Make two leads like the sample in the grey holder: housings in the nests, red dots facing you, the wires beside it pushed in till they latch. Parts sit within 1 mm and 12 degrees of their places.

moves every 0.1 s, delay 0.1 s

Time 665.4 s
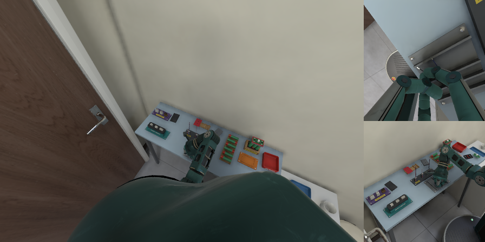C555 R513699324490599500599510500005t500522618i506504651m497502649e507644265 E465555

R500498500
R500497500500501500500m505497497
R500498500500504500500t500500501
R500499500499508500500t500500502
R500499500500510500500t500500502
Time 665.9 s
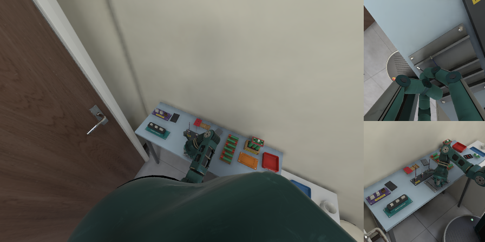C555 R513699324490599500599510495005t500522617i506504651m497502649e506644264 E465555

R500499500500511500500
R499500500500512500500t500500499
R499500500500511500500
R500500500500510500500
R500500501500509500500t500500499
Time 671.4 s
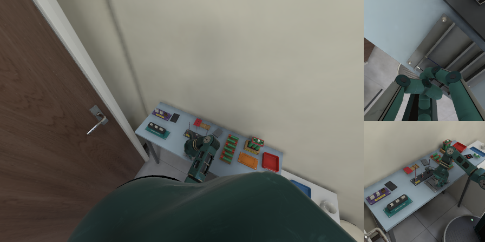C555 R513698324490599503593510466005t500522617i507504651m497501649e504646258 E465555

R499501500500504500500
R499502500500503500500t500500498
R499503500500502500500t500500499
R500503500t500500499
R500502500t500500498
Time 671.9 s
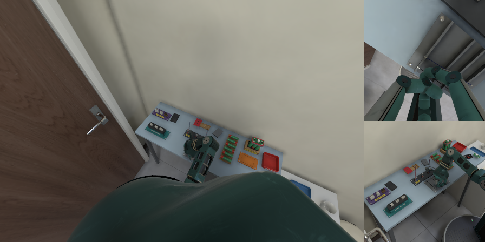C555 R513699324490599504591510460005t500522618i507504651m497501649e503646257 E465555

R500502500t500500499
hold
Rt500500501
Rt500500501
Rt500500502
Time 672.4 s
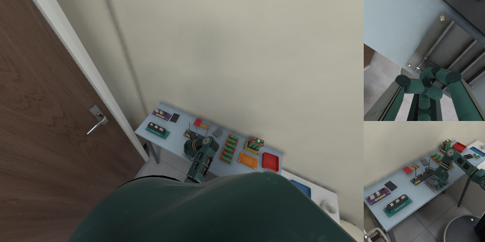C555 R513700324490599504591510460005t500522617i506504651m497501649e503646257 E465555

Rt500500502
hold
Rt500500499i504502502m499501502
Rm495503502
Ri505503502
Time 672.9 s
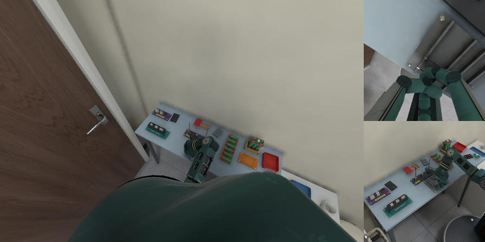C555 R513700324490599504591510460006t500522618i507504651m497502650e503646257 E465555

Rt500500499
Ri501501500m495503502
hold
Rt500500501
hold
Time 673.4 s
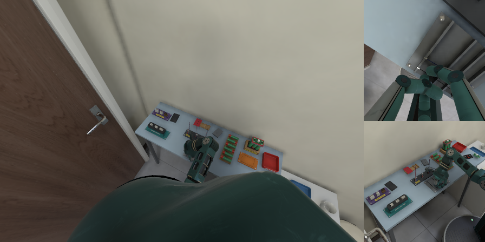C555 R513700324490599504591510460014t500522617i511506653m490506652e503646257 E465555

Rt500500502
Rt500500502
Rt500500503
Rt500500503
Rt500500503
Rt500500503
R501499499
R503497498t500500499
R505495497
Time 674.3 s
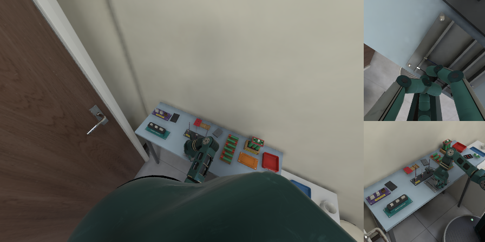C555 R513700324490599504591510461015t500522624i511506652m489506653e503646257 E465555

R505495497
R504497498t500500501
hold
Rt500500502
hold
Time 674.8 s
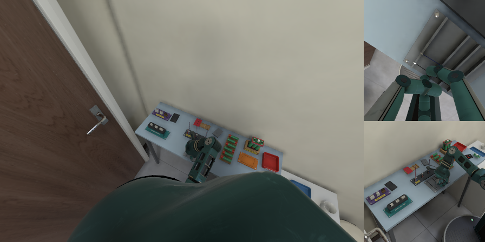C555 R515698323490599504591510460015t500522623i511506652m489506653e503646257 E465555

Rt500500499
hold
hold
R500499500
R500498500t500500501
R499498500500504499500t500499502
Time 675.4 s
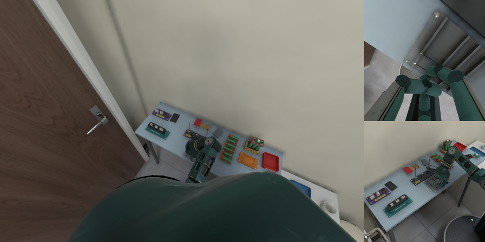C555 R515698323490599504591510460015t500522623i511506652m489506653e504646257 E465555

R497499500499510498500
R496500499498514497500t500500498
R497499499498514497500t500500498
R497500499498514497500
R497500500498514497500
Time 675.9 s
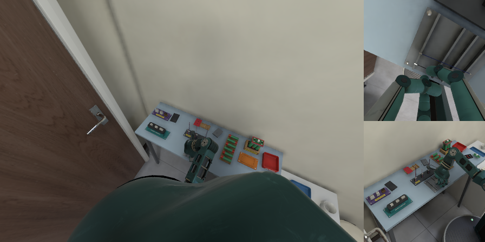C555 R514697323495600502582505443015t500522622i511506652m489506653e500647252 E465555

R497500500498514497500t500500502
R497500500498514497500
R498500499499510498500
Rt500500498
Rt500500498
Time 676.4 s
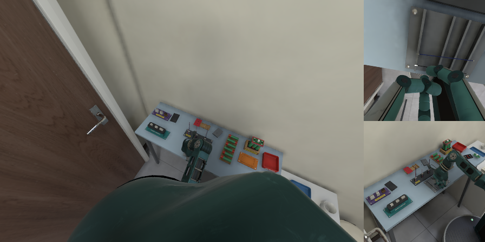C555 R513697322500600500567500426014t500522624i511506652m489506653e498647249 E465555

hold
hold
R500501500t500500502
R500503500
R500503500
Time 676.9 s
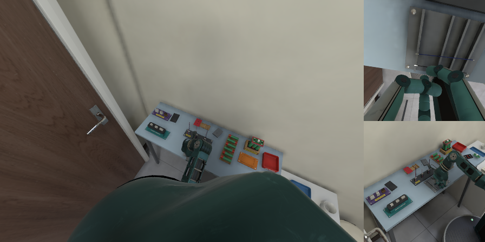C555 R513698322500600500567500426014t500522624i511506652m489506653e498647249 E465555

R500502500t500500498
R500502500t500500498
hold
hold
Rt500500502
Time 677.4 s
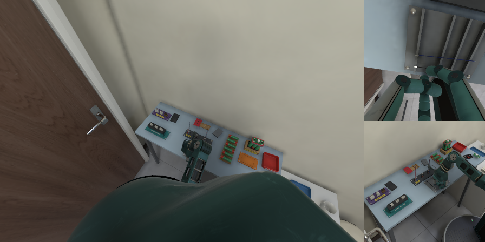C555 R513699322500600500567500426015t500522622i511506652m489506653e498648249 E465555

hold
hold
R500500501t500500498
Rt500500498
R501500501
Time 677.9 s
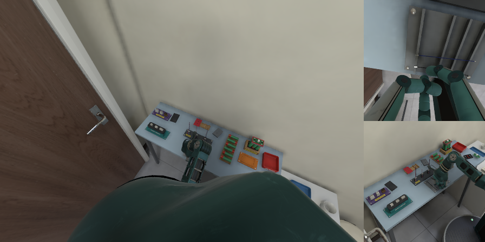C555 R513699322500600500567500426015t500522622i511506652m489506653e498647249 E465555

R501500501t500500501
R500500502
Rt500500502
R501500501
Rt500500498
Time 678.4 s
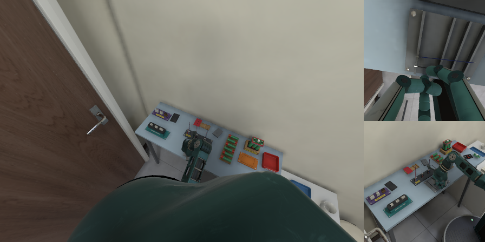C555 R513699323500600500567500426015t500522624i511506652m489506653e498647250 E465555

Rt500500498
hold
Rt500500501
Rt500500502
hold
hold
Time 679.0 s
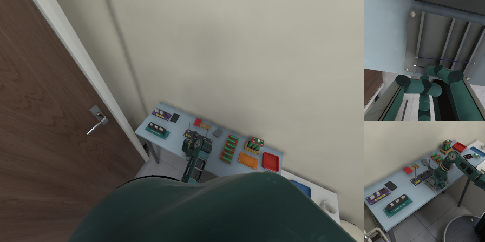C555 R513699323500600500567500426015t500522624i511506652m489506653e498647250 E465555

R500498499t500500498
R500496499t500500498
R503496499
R506498498
R507500498t500500502
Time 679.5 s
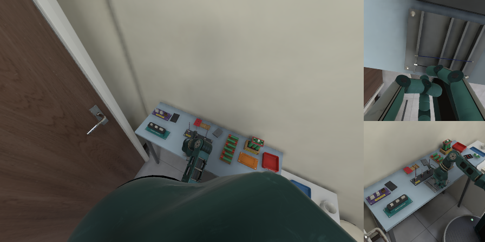C555 R514698323500600500567500426015t500522622i511506652m489506653e498647250 E465555

R506500497
R507500497
R506500497t500500498
R504500498t500500498
hold
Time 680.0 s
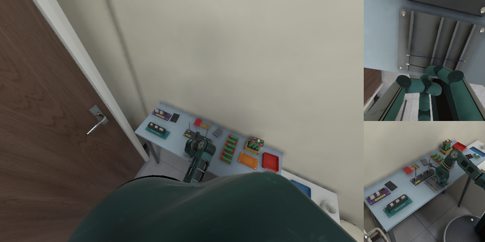C555 R517698321500600500567500426015t500522623i511506652m489506653e499647250 E465555

Rt500500501
Rt500500502
hold
hold
R499501500t500500498
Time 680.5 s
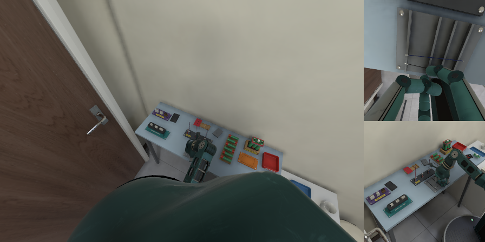C555 R518698321500600500567500426015t500522624i511506652m489506653e499647250 E465555

R499502499
R499503499
R500502500t500500501
R500501500t500500502
R500501500
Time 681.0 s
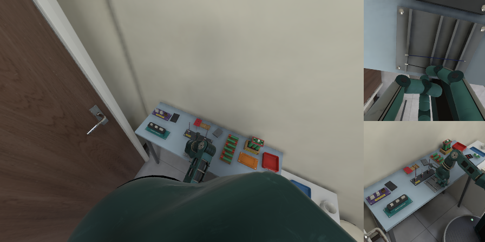C555 R517698321500600500567500426015t500522623i511506652m489506653e499647250 E465555

Rt500500501
Rt500500498
Rt500500499i500500501
Rt500500499
hold
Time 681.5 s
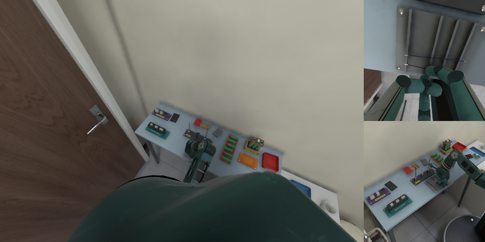C555 R517699321500600500567500426014t500522623i510506652m489506653e499647250 E465555

R500501500t500500501
Rt500500502
Ri502501501
Rt500500499
R499501500i503502501
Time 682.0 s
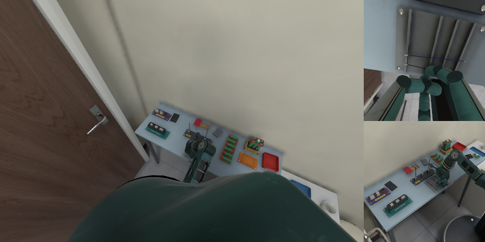C555 R517699321500600500567500426014t500522625i510506653m489506653e499647250 E465555

R499501499
Ri503502500
R500501499t500500501
R499501498
Rt500500501i501501501
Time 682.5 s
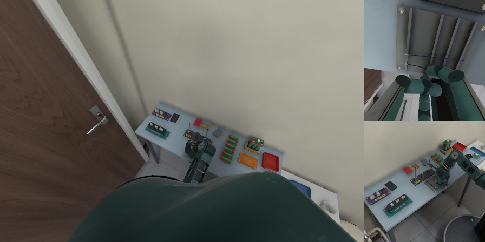C555 R517699321500600500567500426015t500522624i511507652m489506653e499647249 E465555

Rt500500498i499499501
Rt500500499i497498500
Rt500500499i497498500
hold
Rt500500502i499500501
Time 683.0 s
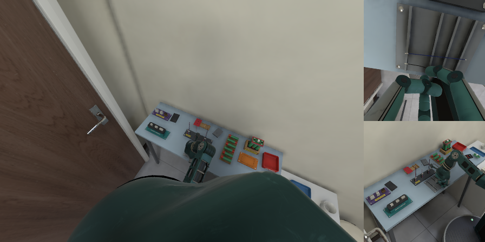C555 R517699320500600500567500426013t500522623i509505652m489506653e498648249 E465555

Ri502501501
Ri504502501
Rt500500499
Ri504502501
hold
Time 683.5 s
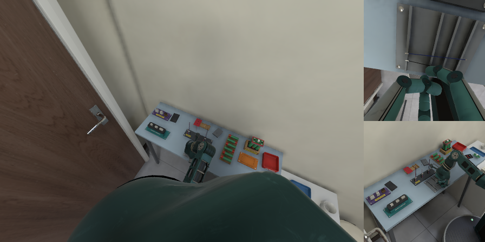C555 R517699320500600500567500426015t500522624i511506653m489506653e498648249 E465555

Ri502501500
hold
Rt500500501i501500500
Ri499499500
Rt500500498
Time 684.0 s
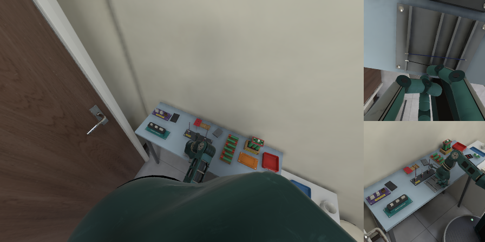C555 R517699320500600500567500426016t500522624i512507653m489506653e498648249 E465555

Rt500500499i497498500
Rt500500499i497498500
Ri498499500
Rt500500502
Ri501500500
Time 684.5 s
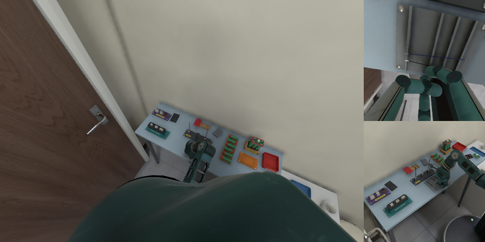C555 R517699320500600500567500426014t500523623i509505653m489506653e498648249 E465555

Ri502501500
Rt500500499
hold
R500498500
R500496500
R499496502t500500501
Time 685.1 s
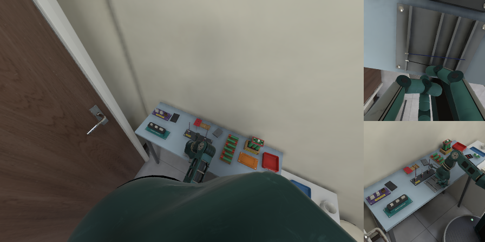C555 R517698320500600500567500426015t500522623i511506653m489506653e498648249 E465555

R498498505
R497500508
R497500508t500500499
R497500508
R497501508
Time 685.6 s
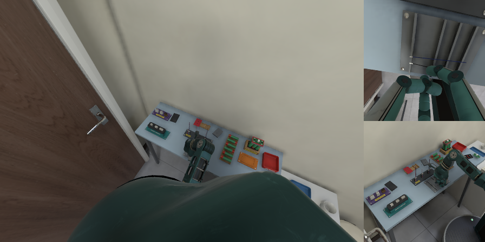C555 R516698323500600500567500426015t500523624i511506653m489506653e499647251 E465555

R497501506
R499501503t500499501
R500502501
R500503500
R499502499t500501498
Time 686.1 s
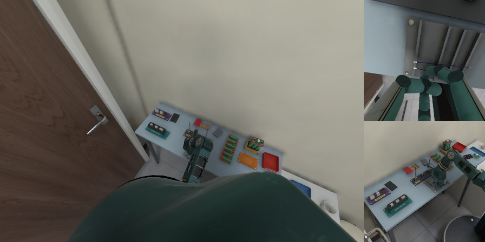C555 R515698326500600500567500426014t500522624i511506653m489506653e500647253 E465555

hold
R499500498
R499500498t500500501
R499500498
R499500498t500499502
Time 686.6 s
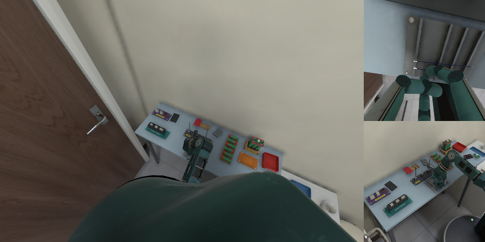C555 R514699325500600500567500426015t500523623i511506653m489506653e499647252 E465555

R498500498
R498500498t500500498
R499500498t500500498
hold
R500499500
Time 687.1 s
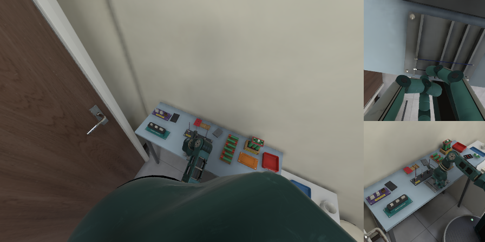C555 R514699324500600500567500426015t500522622i511506653m489506653e499647251 E465555

R500498500t500500502
R500496501
R500496501
R501497500t500500498
R501498500t500500498
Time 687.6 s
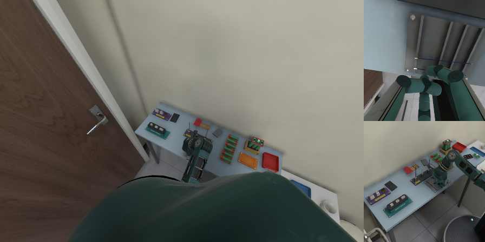C555 R514697324500600500567500426015t500522624i511506653m489506653e499647251 E465555

hold
Rt500500501
Rt500500502
hold
hold
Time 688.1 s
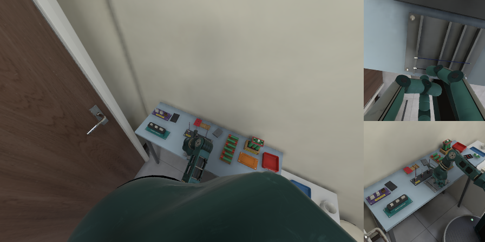C555 R514697324500600500567500426015t500522624i511506653m489506653e499647251 E465555

R502500502501494501500t500500498
R504500504502489503500
R506500505502487503500
R506500506502486503500t500500501
R506500506502486503500t500500502
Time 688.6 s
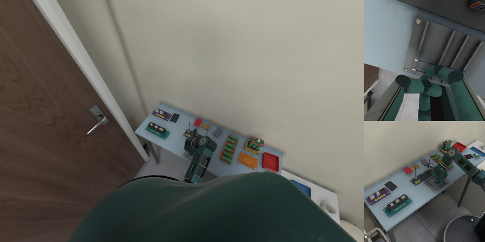C555 R516697326496600502578504437015t500522622i511506653m489506653e501647254 E465555

R506500505502487503500t500500502
R506500505502487503500
R505500505501487502500t500500498
R503500503501492501500t500500499
Rt500500499
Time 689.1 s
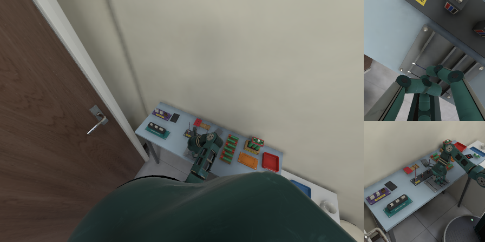C555 R518697329491599504590510458015t500522623i511506653m489506653e506644261 E465555

hold
Rt500500501
Rt500500502
hold
Rt500500498
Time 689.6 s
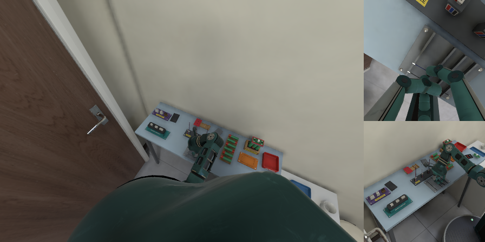C555 R519697329491599505591510459015t500522625i511506653m489506653e507644262 E465555

R500502500t500500499
R501504500t500500499
R501505499
R500505500t500500501
R500505500
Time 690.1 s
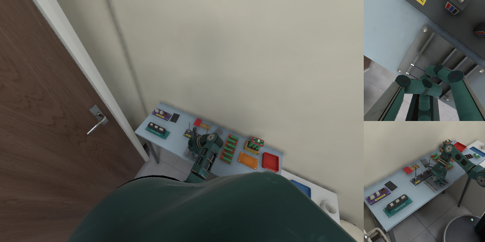C555 R519699329491599504590510459015t500522623i511506653m489506653e507644262 E465555

R500505500
R500504500t500500499
R500504500
R500503500t500500499
hold
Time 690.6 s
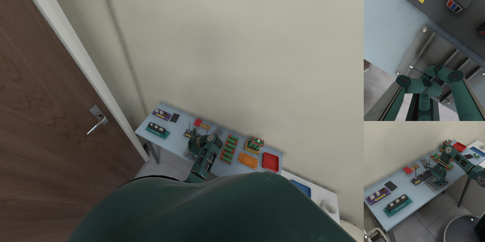C555 R519701329491599505590510459014t500522623i511506652m490506652e507644262 E465555

Rt500500501
Ri500500501
hold
Rt500500499m499501501
Ri493496496m507496496
hold
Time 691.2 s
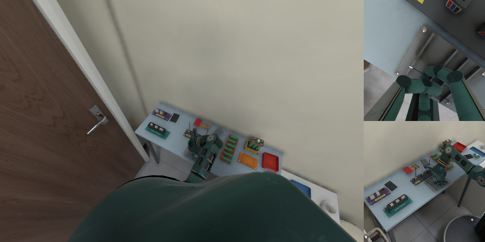C555 R519701329491599505590510459012t500522623i509505652m491505652e507644262 E465555

hold
Rt500500501m504498498
hold
Rt500500499
Rt500499499
hold
Rt500500498i495497497
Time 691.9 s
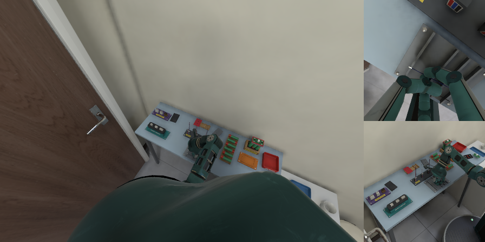C555 R519701329491599504590510459009t500522623i507504651m493504651e507644262 E465555

hold
hold
R500492500500500499500t500499500m503498498
R500485501500499498500
R500484503502495494500t500499500
R500487505504492490500t500500499
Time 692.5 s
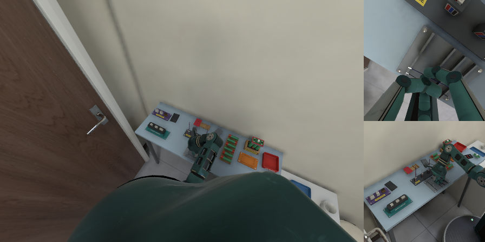C555 R519696329495600506592507462008t500521621i506504650m492505651e506644262 E465555

R500491506505490487500i495497497
R500492507505490485500t500501498
R500493507505489485500
R500495507505489485500
R500496506505490485500
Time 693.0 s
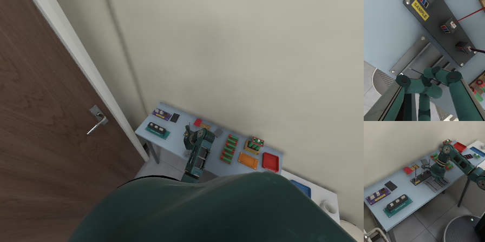C555 R520692333519597516597484480009t500522619i506504650m492505651e502645260 E465555

R500496506505490485500
R500496506505489485500
R499497506505489486500
R499497506505489486500
R500497506505490485500
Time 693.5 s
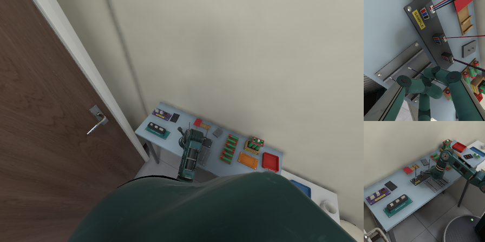C555 R520690337538587530592462495009t500522618i506504650m492505651e499646257 E465555

R501497506505490485500
R501497506505489485500
R500497505505489485500
R500496505505489485500
R500496505505489485500
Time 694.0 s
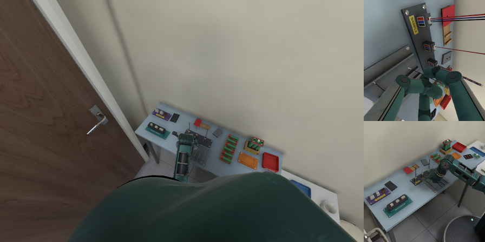C555 R521688341554569548575435508009t500522619i506504650m492505651e495648250 E465555

R501496505505489485500
R501496505504490485500
R500496505504490485500
R500497505505489485500
R501496505505489486500
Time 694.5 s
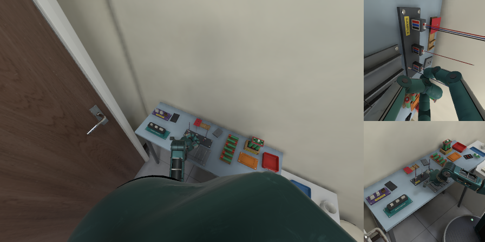C555 R521685344559550563554417515009t500522618i506504650m492505651e494648245 E465555

R501496505505489486500
R501497506505489485500
R501499506504490485500
R502500507504490485500
R503502509504490486500
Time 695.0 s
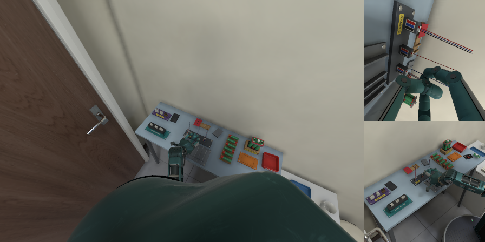C555 R522683348556528578526405515009t500522618i506504650m492505651e494648239 E465555

R504504510504491487500
R505506511503493489500
R506507513502495492500
R507506514501497496500
R507504512
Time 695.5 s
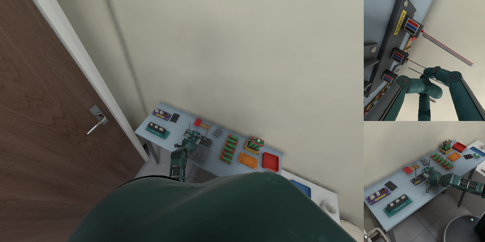C555 R524685354548512587504401511009t500522619i506504650m492505651e494648241 E465555

R504502507
hold
R500501499
hold
hold
